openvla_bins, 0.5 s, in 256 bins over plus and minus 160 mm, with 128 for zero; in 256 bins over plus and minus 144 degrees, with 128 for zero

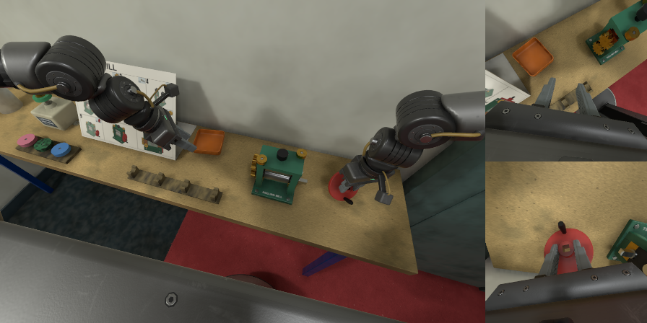R 317 77 611, -1 51 86, -99 13 -9, 28. L -153 -56 580, 45 31 84, 48 71 -52, 41. Base. Head 12 54. Camera 1483, 0 -58 -81

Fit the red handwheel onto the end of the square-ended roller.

111 118 123 145 101 108 0 128 128 128 128 128 128 94 128 128 128 128 128
